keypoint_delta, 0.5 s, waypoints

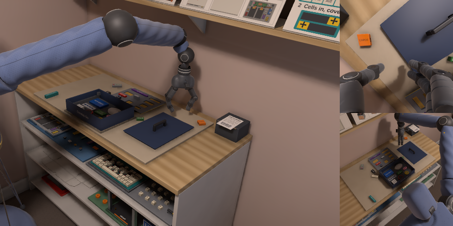R 101 710 1421, -2 100 1, -99 -2 -16, 61, tips 0 -42 177, 15 41 178, -15 41 178. Base. Camera 782, 3 47 88, 100 -7 0

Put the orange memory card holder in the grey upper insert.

R600509454500500508503502490t500500500i500500500m500500500 B500500500
